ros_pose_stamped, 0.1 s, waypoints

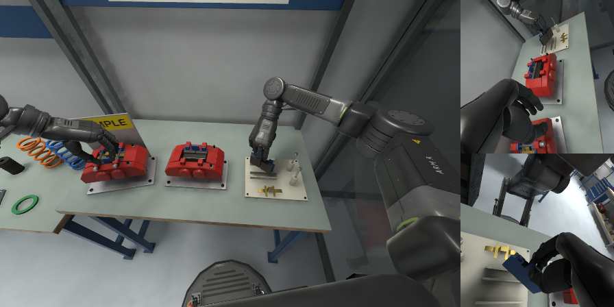R 453 -187 140, 0 -1 -100, -84 54 -1, 0, tips 17 39 123, 23 57 124, 7 53 125, -10 42 56, -22 42 51. L 425 299 239, 0 0 -100, -34 94 -1, 20, tips 15 -29 125, 21 -64 126, 4 -64 125, -12 -65 122, -28 -67 109. Base. Head -8 48. Camera 78 -10 603, 65 -9 -75, -14 -99 0
right_pose: {position: {x: 0.4529, y: -0.1869, z: 0.1401}, orientation: {x: 0.479, y: -0.878, z: 0.007, w: 0.001}}
right_gripper: {position: 0.0001}
right_thumb: {thumb_x: 0.0167, thumb_y: 0.0395, thumb_z: 0.1232}
right_index: {index_x: 0.0232, index_y: 0.0565, index_z: 0.1240}
right_middle: {middle_x: 0.0067, middle_y: 0.0527, middle_z: 0.1250}
right_ring: {ring_x: -0.0097, ring_y: 0.0422, ring_z: 0.0562}
right_little: {little_x: -0.0218, little_y: 0.0415, little_z: 0.0514}
left_pose: {position: {x: 0.4249, y: 0.2994, z: 0.2388}, orientation: {x: -0.174, y: 0.985, z: -0.003, w: 0.002}}
left_gripper: {position: 0.0204}
left_thumb: {thumb_x: 0.0151, thumb_y: -0.0290, thumb_z: 0.1245}
left_index: {index_x: 0.0210, index_y: -0.0644, index_z: 0.1255}
left_middle: {middle_x: 0.0041, middle_y: -0.0644, middle_z: 0.1249}
left_ring: {ring_x: -0.0125, ring_y: -0.0652, ring_z: 0.1217}
left_little: {little_x: -0.0277, little_y: -0.0667, little_z: 0.1092}
base: {forward: 0.0000, left: 0.0000, turn_left: 0.000}
head: {pan: -0.141, tilt: 0.836}

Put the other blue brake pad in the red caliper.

right_pose: {position: {x: 0.4542, y: -0.1710, z: 0.1682}, orientation: {x: 0.318, y: -0.948, z: 0.003, w: 0.000}}
right_gripper: {position: 0.0000}
right_thumb: {thumb_x: 0.0167, thumb_y: 0.0531, thumb_z: 0.1180}
right_index: {index_x: 0.0223, index_y: 0.0508, index_z: 0.1220}
right_middle: {middle_x: 0.0056, middle_y: 0.0430, middle_z: 0.1192}
right_ring: {ring_x: -0.0098, ring_y: 0.0425, ring_z: 0.0558}
right_little: {little_x: -0.0211, little_y: 0.0407, little_z: 0.0523}
left_pose: {position: {x: 0.4247, y: 0.2990, z: 0.2389}, orientation: {x: -0.175, y: 0.985, z: -0.002, w: 0.002}}
left_gripper: {position: 0.0193}
left_thumb: {thumb_x: 0.0151, thumb_y: -0.0291, thumb_z: 0.1246}
left_index: {index_x: 0.0210, index_y: -0.0641, index_z: 0.1256}
left_middle: {middle_x: 0.0041, middle_y: -0.0641, middle_z: 0.1255}
left_little: {little_x: -0.0277, little_y: -0.0666, little_z: 0.1092}
base: {forward: 0.0007, left: 0.0001, turn_left: 0.000}
head: {pan: -0.140, tilt: 0.833}
